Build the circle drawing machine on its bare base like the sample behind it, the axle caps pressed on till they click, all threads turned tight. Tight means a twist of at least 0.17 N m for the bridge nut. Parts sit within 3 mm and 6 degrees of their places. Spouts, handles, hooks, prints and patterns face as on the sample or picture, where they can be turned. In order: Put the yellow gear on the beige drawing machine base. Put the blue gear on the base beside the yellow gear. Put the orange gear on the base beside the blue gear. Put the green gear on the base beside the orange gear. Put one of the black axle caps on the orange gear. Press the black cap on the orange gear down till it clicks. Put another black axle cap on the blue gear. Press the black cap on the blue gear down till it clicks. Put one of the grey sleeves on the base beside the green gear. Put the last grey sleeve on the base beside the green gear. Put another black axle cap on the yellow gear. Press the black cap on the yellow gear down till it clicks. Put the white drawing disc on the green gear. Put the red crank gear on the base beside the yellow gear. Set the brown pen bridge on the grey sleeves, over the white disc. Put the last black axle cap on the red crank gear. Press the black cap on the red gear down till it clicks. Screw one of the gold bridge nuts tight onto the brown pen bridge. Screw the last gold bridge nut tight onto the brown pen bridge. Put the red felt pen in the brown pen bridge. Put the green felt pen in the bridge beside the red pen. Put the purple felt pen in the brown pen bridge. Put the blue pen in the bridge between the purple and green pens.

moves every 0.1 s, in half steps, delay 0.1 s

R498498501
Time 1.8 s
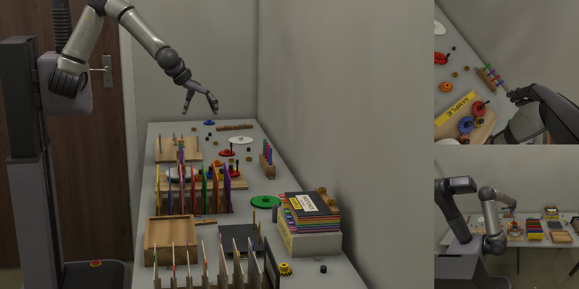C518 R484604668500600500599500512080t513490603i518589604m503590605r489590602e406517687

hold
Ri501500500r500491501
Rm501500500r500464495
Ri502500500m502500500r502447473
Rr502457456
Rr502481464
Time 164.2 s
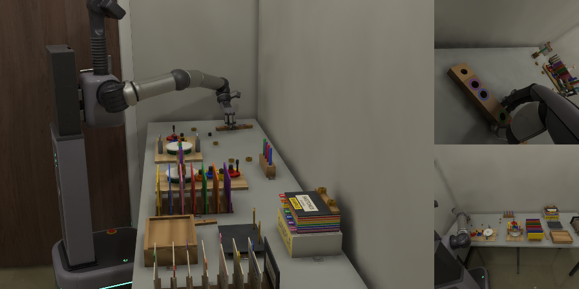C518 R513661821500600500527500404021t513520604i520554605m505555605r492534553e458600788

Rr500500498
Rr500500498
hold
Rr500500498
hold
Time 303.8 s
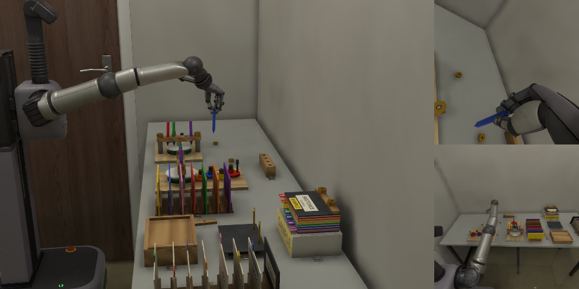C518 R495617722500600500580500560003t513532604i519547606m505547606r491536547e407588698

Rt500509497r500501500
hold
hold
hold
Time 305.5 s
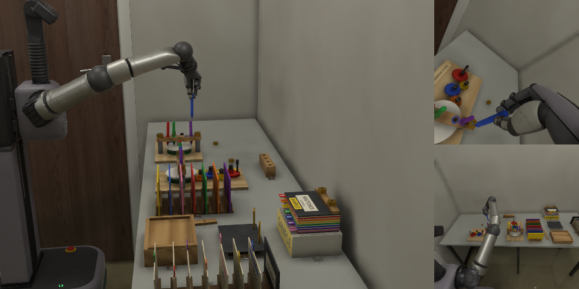C518 R473605731500600499530501595003t513532604i519547606m505547606r491537547e401580686

R478590510
R489574505
R495544503500498500500
R495520503
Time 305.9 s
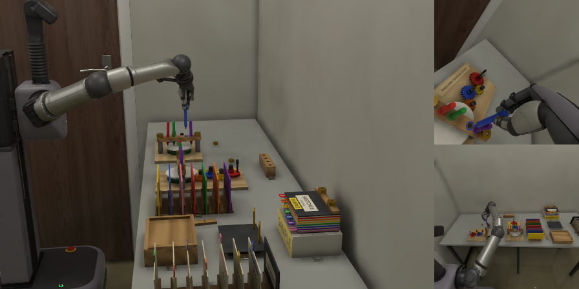C518 R468617733500600500515500599003t513532604i519547606m505547606r491537547e401584680

hold
hold
hold
hold
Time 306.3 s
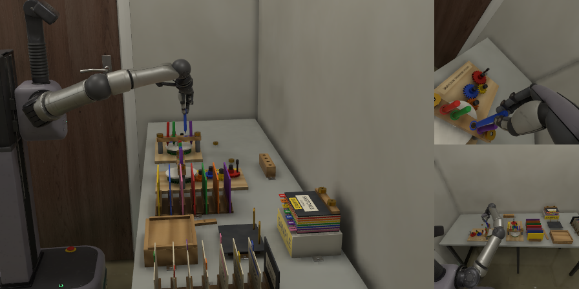C518 R468620733500600500515500599003t513532604i519547606m505547606r491537547e401585679

R499502506
R501506509t499508497m500494497
R501510509
R502514506
R498530501
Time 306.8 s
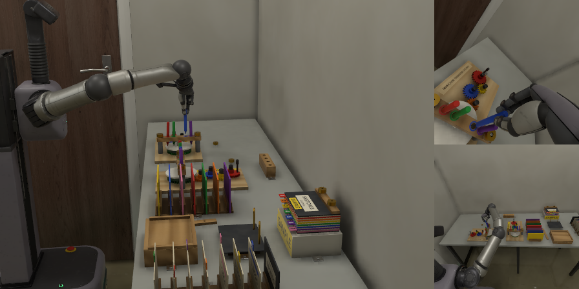C518 R468621733500600500515500599003t512531604i519546605m505547605r491537547e401586679

R498546497
R497554492
R499552491
R498538494
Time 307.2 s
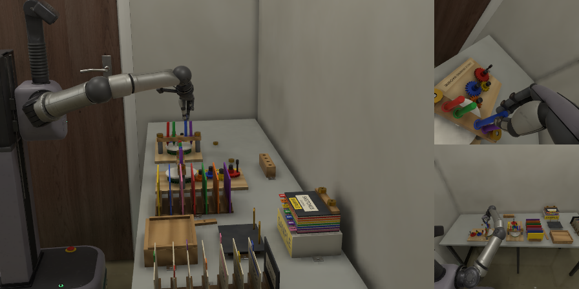C518 R468627733500600500515500599003t512531604i519546605m505547605r491537547e401588678

hold
hold
hold
Rt501510497i500496498
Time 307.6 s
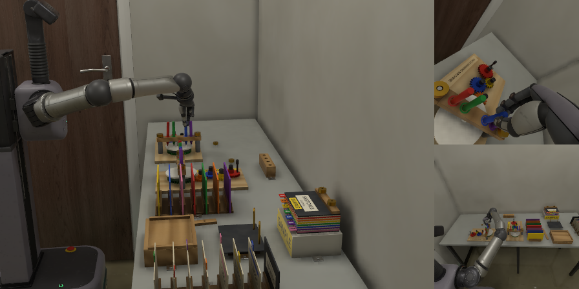C518 R468632732500600500515500599003t512531604i519546605m505547605r491537547e401590676

hold
hold
hold
R498498501
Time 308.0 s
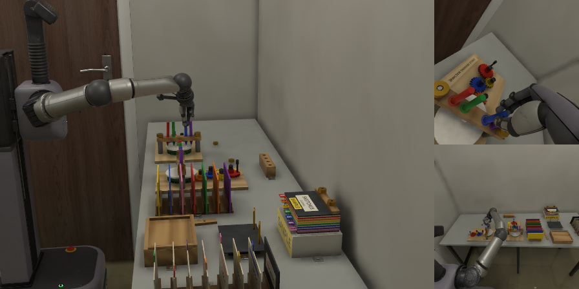C518 R468632732500600500515500599003t512531604i520546605m505547605r491537547e401590676

hold
hold
hold
R498498501t500505499i499498500m500497499
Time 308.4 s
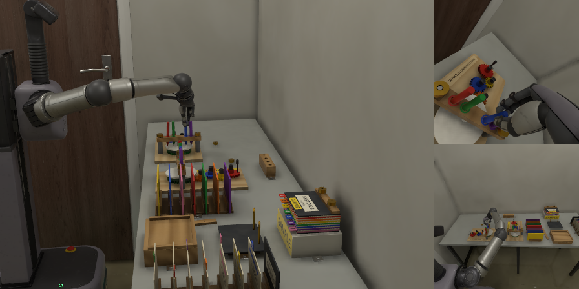C518 R468632732500600500515500599003t512531604i520546605m505547605r491537547e401590676

R498496501t499500500i500499500m500499500
Rt500499500i500501500m500502500
R498492501t500498500i500503500m500503500
R498480501t500497500i500505500m500504500
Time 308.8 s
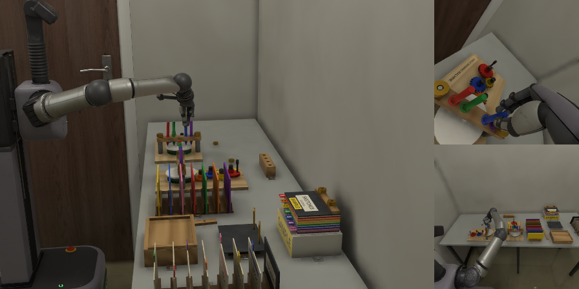C518 R468632732500600500515500599005t512529605i520546605m505548606r491537547e401590676

R497462502t500492500i500509500m500509500r500499502
R486438500t500485500i500516500m500515500r500499504
R472418497i500514500r500499504
R439408490r500499505
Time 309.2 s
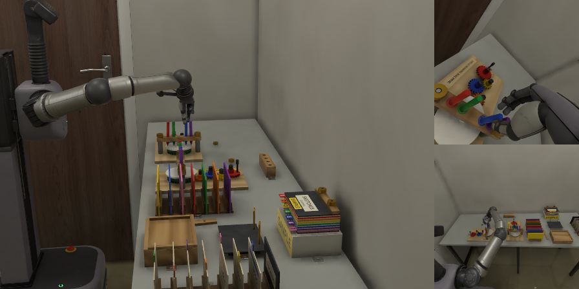C518 R468627732500600500515500599023t512521605i520556605m505558606r491536549e401588677

R411412484
R407430482502500499500r501499504
R423450484
R451472491
